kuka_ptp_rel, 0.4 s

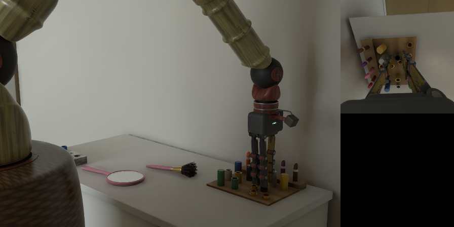R joints 14 41 29 68 -1 41 -104, 699 -167 47, 1 -1 -100, -100 -1 -1, 28. Torso joints 248. Base. Camera -308 -874 477, 67 71 -21, 73 -69 -1

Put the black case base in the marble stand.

PTP_REL {A1 0.04, A2 0.20, A3 0.13, A4 -0.05, A5 0.00, A6 -0.28, A7 -0.04}
